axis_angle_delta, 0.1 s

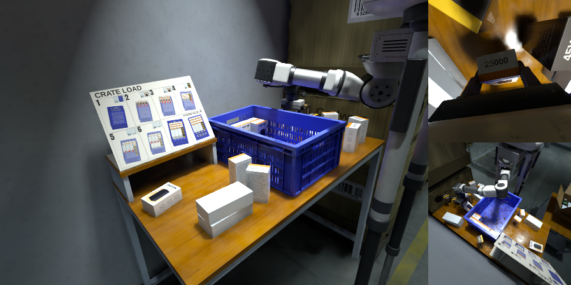R 678 -177 912, 0 0 -100, -100 -10 0, 71. Base. Camera -55 861 1327, 76 -53 -39, -60 -80 -9

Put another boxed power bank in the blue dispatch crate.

position: 0.0 0.0 1.0; rotation: 0.99 -0.08 -0.09 0.1; gripper: 6.6
base: 0.0 0.0 0.0
